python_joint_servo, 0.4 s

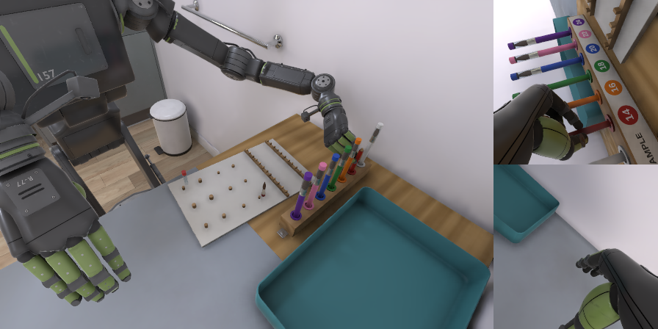R joints 73 34 -57 109 -132 99 -122, 524 -130 245, 0 0 -100, 100 0 0, 96, tips 15 -12 123, 21 106 124, 4 106 125, -13 107 122, -28 104 102. L joints 33 46 -13 58 105 -50 -139, 641 457 98, 86 15 -48, -18 98 -3, 0, tips 16 -35 125, 16 -56 126, 6 -43 68, -10 -41 60, -21 -40 54. Torso joints 427. Base. Camera 769 -98 570, -48 49 -73, 70 71 2
right.servo_j([1.266, 0.600, -0.990, 1.900, -2.299, 1.726, -2.134])
right.gripper.move(0.096)
right.move_thumb(0.015, -0.012, 0.123)
right.move_index(0.021, 0.106, 0.124)
right.move_middle(0.004, 0.106, 0.125)
right.move_ring(-0.013, 0.107, 0.122)
right.move_little(-0.028, 0.104, 0.102)
left.servo_j([0.579, 0.805, -0.221, 1.013, 1.827, -0.875, -2.417])
left.gripper.move(0.000)
left.move_thumb(0.016, -0.035, 0.125)
left.move_index(0.016, -0.056, 0.126)
left.move_middle(0.006, -0.043, 0.068)
left.move_ring(-0.010, -0.041, 0.060)
left.move_little(-0.021, -0.040, 0.054)
torso.move(0.427)
base.move(0.000, 0.000, 0.000)

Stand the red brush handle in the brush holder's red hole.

left.servo_j([0.581, 0.801, -0.221, 1.008, 1.827, -0.875, -2.422])
left.gripper.move(0.007)
left.move_thumb(0.016, -0.029, 0.125)
left.move_index(0.016, -0.063, 0.126)
left.move_middle(0.006, -0.043, 0.069)
left.move_ring(-0.010, -0.041, 0.061)
left.move_little(-0.020, -0.040, 0.055)
